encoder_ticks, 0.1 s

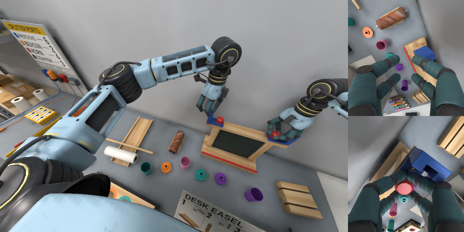R joints 95 45 -96 77 -83 90 -10, 549 -270 269, -5 3 -100, -75 -66 2, 0, tips 21 -7 128, 19 8 129, -19 10 130, -19 -16 130. L joints 93 16 -78 80 -90 103 38, 502 33 346, 0 0 -100, 91 -42 0, 20, tips 19 18 131, 19 -18 131, -19 -18 131, -19 18 131. Torso joints 752. Base. Head 23 48. Camera 128 30 690, 61 26 -74, 39 -92 0
3132,2563,954,2925,1103,3071,1932,0,21,-7,128,19,8,129,-19,10,130,-19,-16,130,3102,2233,1162,2953,1026,3219,2485,20,19,18,131,19,-18,131,-19,-18,131,-19,18,131,752,0,0,2048,2307,2594

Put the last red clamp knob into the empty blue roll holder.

3171,2570,971,2931,1121,3116,2029,0,18,0,125,19,-5,122,-19,-5,122,-19,2,123,3103,2237,1164,2964,1027,3219,2492,20,19,18,131,19,-18,131,-19,-17,131,-19,18,131,752,0,0,2048,2306,2594
